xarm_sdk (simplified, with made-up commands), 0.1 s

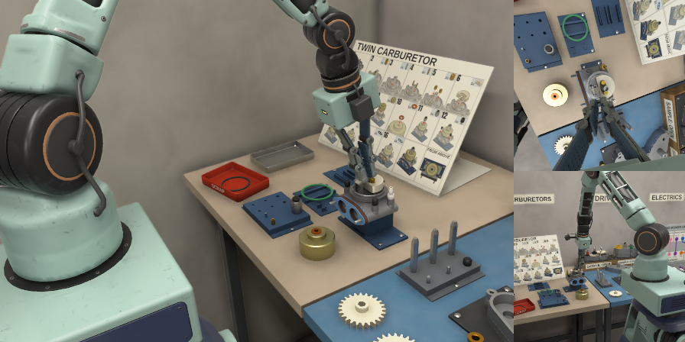R 142 -530 161, 0 -25 -97, 0 -97 25, 8. Base. Camera -539 -2 610, 81 -37 -46, -45 -89 -9
arm.set_servo_cartesian([141.7, -530.1, 161.4, 165.3, 0.3, 0.1])
arm.set_gripper_position(48)
base.move(0.0, 0.0, 0.0)

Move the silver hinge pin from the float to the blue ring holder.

arm.set_servo_cartesian([142.6, -530.6, 150.7, 165.4, 0.3, 0.2])
arm.set_gripper_position(55)
base.move(-0.2, 0.0, 0.0)
